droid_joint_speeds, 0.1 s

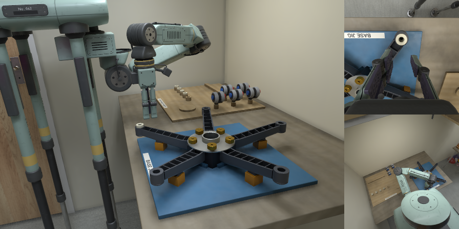R joints -1 107 62 138 -122 -95 39, 299 -267 138, 0 0 -100, 2 100 0, 37. Torso joints 595. Base. Camera 181 -1066 419, 23 91 -35, 96 -26 -6

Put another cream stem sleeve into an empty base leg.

[-0.63, -0.31, 0.02, -0.23, 0.24, -0.33, 0.72, 0.69, 0.001, 0.000, 0.000, 0.00]
